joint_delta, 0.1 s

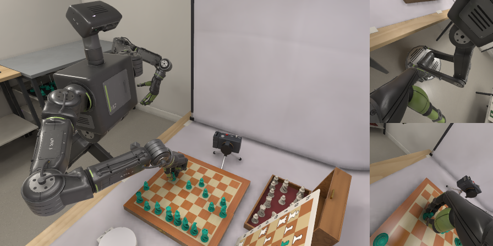R joints 67 58 -77 116 94 -56 -32, 389 -141 802, 1 0 -100, 13 99 0, 9, tips 15 34 124, 24 58 126, 7 57 126, -10 42 58, -22 41 53. L joints 85 137 -107 137 111 -98 -20, -15 346 856, -85 -20 -48, -49 63 60, 96, tips 15 12 123, 21 -106 124, 4 -106 125, -13 -107 122, -28 -104 102. Torso joints 319. Base. Camera 659 -722 1453, -30 78 -55, 94 34 -1

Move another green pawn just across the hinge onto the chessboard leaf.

R495498498496496504497491t500504500i499498500m500498499r500499501l500500500 B500500500
